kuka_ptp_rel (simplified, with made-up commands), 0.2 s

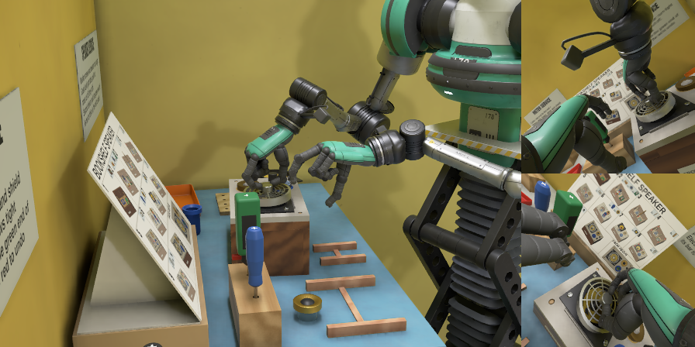R joints 2 26 -12 126 7 -86 32, 430 -220 163, 0 -1 -100, 99 -16 0, 8, tips 17 31 107, 19 64 108, 6 46 62, -10 43 55, -22 42 50. L joints 24 23 -70 118 -34 -58 66, 408 -96 198, 57 -25 -79, -72 31 -62, 77, tips 16 8 122, 24 -83 125, 6 -83 126, -10 -40 66, -21 -39 60. Torso joints 372. Base. Camera 1107 858 593, -50 -81 -30, -85 53 -2

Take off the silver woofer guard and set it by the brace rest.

R: PTP_REL {A1 -0.22, A2 0.07, A3 0.12, A4 -0.03, A5 0.07, A6 0.25, A7 -0.01}
R: GRIP(0.0)
R: SET_thumb({thumb_x -0.9, thumb_y -2.3, thumb_z 1.7})
R: SET_index({index_x -0.9, index_y 2.1, index_z 1.1})
L: PTP_REL {A1 7.00, A2 0.61, A3 4.97, A4 1.20, A5 19.46, A6 -6.14, A7 -9.10}
L: GRIP(91.5)
L: SET_thumb({thumb_x -0.1, thumb_y 0.3, thumb_z 2.7})
L: SET_index({index_x 0.0, index_y -12.1, index_z 0.1})
L: SET_middle({middle_x 0.0, middle_y -11.3, middle_z 0.1})
SET_torso({t1 0.9})
